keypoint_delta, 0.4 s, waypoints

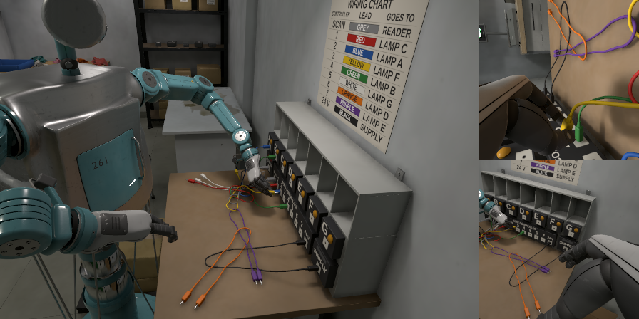R -180 397 430, -6 85 52, 97 -8 24, 96, tips 15 -12 123, 21 106 124, 4 106 125. L 127 596 909, 70 70 -14, 20 1 98, 2, tips 16 -34 124, 16 -58 126, 7 -45 63. Base. Camera 692, 1 46 89, 100 -3 0

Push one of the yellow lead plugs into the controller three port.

R499499500501502501502502498t500500500 L503522491498499473495499483t501493498i501507498m500500501 B500500500
